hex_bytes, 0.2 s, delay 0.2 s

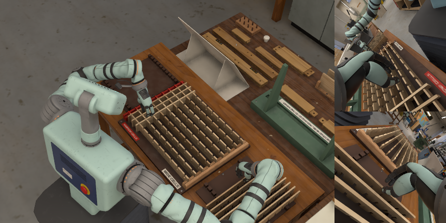R 296 1518 863, -1 100 0, -61 0 79, 12, tips 13 27 104, 18 51 105, 4 52 106. L -96 1433 1131, 0 100 0, -61 0 80, 20, tips 12 -23 104, 18 -56 105, 3 -55 105. Base. Camera 1585, 0 78 62, 100 0 0

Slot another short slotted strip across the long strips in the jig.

7FF808800800800800DAB800800800800800800800800800806810802800800800BFD800800800800800800800800800800800800
